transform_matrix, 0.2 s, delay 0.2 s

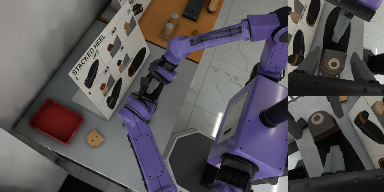R 468 51 149, 14 54 -83, 97 -25 0, 0. L 462 117 186, 3 -64 -77, -100 -6 0, 70. Base. Camera 394 469 940, 9 -43 -90, -88 -45 13
right matrix: 0.204 0.969 0.140 0.468 0.805 -0.248 0.540 0.051 0.558 0.003 -0.830 0.149; gripper: 0.000
left matrix: 0.046 -0.998 0.033 0.462 -0.766 -0.056 -0.641 0.117 0.642 0.004 -0.767 0.186; gripper: 0.070
base: 0.000 0.000 0.000

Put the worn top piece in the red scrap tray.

right matrix: 0.205 0.969 0.141 0.468 0.805 -0.249 0.539 0.051 0.557 0.003 -0.830 0.139
left matrix: 0.045 -0.998 0.033 0.463 -0.765 -0.056 -0.642 0.114 0.642 0.003 -0.766 0.179
base: 0.000 0.000 0.001
